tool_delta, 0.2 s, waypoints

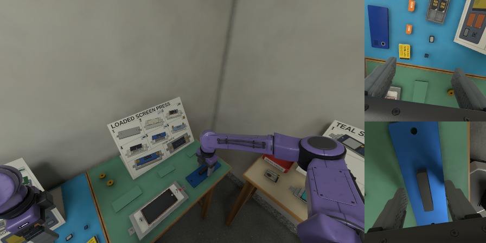R 115 636 423, 0 100 0, 62 0 -78, 62. L -394 493 145, 0 100 0, -64 0 77, 90. Base. Camera 670, 0 62 79, 100 0 0

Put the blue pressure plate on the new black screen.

R499501510500500500500 L500500500 B500500500
